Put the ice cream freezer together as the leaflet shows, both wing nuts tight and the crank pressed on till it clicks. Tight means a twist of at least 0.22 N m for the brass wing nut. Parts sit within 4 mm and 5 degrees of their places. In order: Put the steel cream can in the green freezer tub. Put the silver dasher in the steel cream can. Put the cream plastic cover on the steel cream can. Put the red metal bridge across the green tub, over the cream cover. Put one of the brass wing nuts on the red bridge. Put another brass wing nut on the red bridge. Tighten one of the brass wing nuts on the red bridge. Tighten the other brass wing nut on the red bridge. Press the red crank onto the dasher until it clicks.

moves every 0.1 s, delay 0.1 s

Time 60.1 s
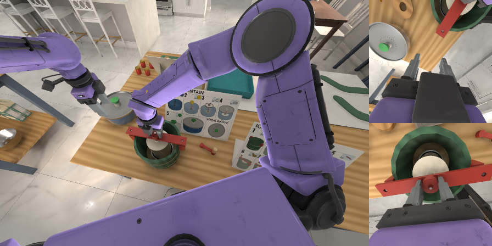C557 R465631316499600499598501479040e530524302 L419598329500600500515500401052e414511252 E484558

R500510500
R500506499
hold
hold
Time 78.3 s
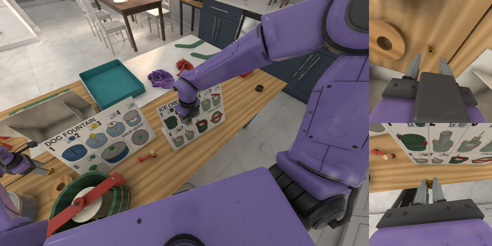C557 R502623330500600500572500569015e555513296 L313670286500600500418500558049e380570264 E484558

hold
L500510499500490500492
L499520498500481500491
L499529497500480500500
L498530498500486501500
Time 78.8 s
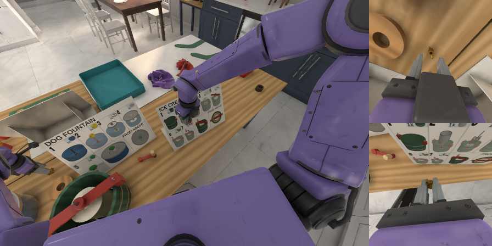C557 R502623330500600500572500570015e555513296 L313675286500600500411500546040e379573263 E484558

L499526498
L500519499500498501460
L501510500501500500500
hold
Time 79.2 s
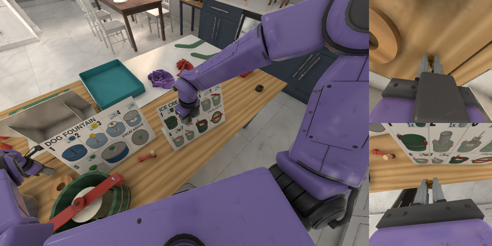C557 R502623330500600500572500569015e555513296 L312683285500600500407500538015e379583262 E484558

hold
hold
hold
L500497500
L501488500
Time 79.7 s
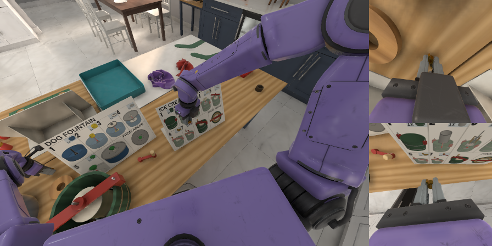C557 R502623330500600500572500569015e555513297 L312683286500600500407500538015e378583261 E484558

L503472499e505466511
Re499500500 L508457498e509451515
L515447496
L520445494
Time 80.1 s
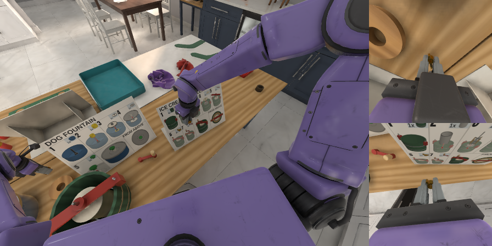C557 R502623330501600500572500569015e556513296 L314675285500600501408499538015e381573264 E484558

L524447492
L526450491
L526455491
L525461491
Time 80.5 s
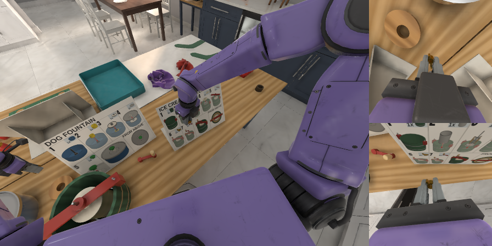C557 R502623330500600500572500569015e555513296 L321656283499600501408499538015e387550267 E484558

L519471493
L513481495
L506491498
hold
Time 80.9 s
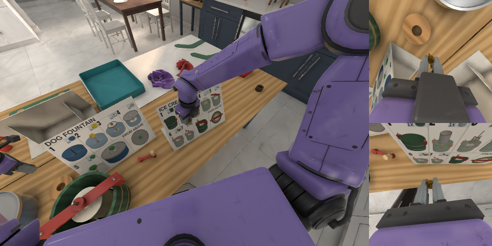C557 R502623330500600500572500570015e555513296 L328645280500600501408499538015e393538267 E484558

hold
hold
L501499500
hold
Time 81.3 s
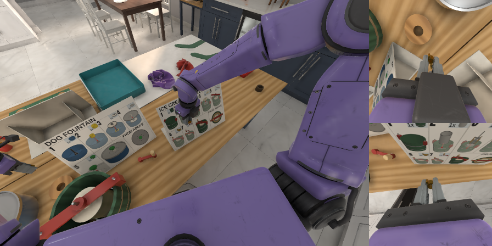C557 R502623330500600500572500569015e555513296 L329644280500600500408500538015e394537267 E484558

hold
hold
B498500506
B493500516
B488500530
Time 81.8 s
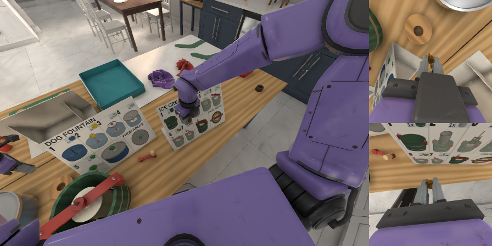C558 R502623330500600500572500569015e555513296 L329644280500600500408500538015e394537266 E484558

R499499497 L499499496 B484499541
B480499552
L499500496 B476499561
B473498568
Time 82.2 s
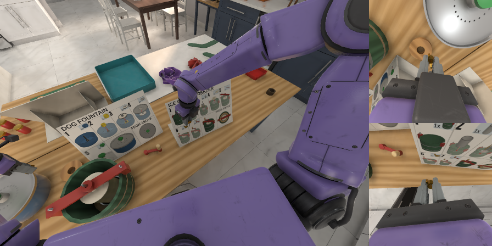C558 R502623330500600500572500570015e555513296 L329644280500600500408500538015e394537266 E484558

R500499500 L501499498500499500500 B470498575
R500499499 B469498578
B468498579
B468498580
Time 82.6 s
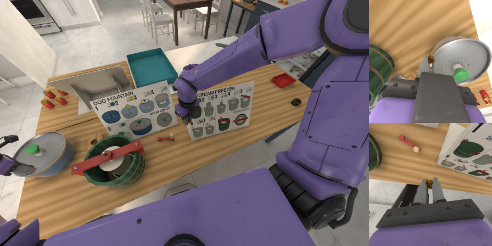C558 R502623330500600500572500569015e555513296 L329644279500600500407500537015e394537266 E484558

B468498579
B470498576
B472498570
B475498561
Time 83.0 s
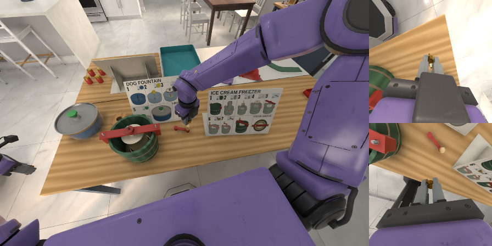C557 R502623330500600500572500570015e555513297 L329644280500600500407500537015e394537267 E484558

B479499552
L501500502 B483499542
R502501502 L501500503 B487499531
L501500503 B492499519
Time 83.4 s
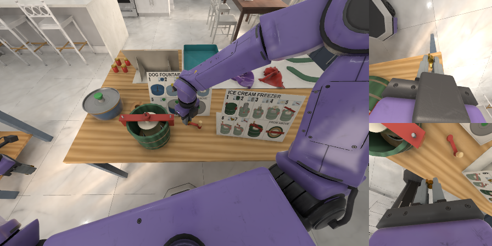C557 R502623330500600500572499570015e555513297 L329644280500600501407500537015e394537267 E484558

R502500501
L501500503499501501500
hold
hold
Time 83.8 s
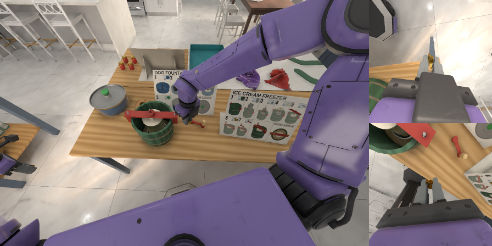C557 R502623330500600500572500569015e555513297 L329644280500600500407500538015e394537267 E484558

hold
hold
hold
hold
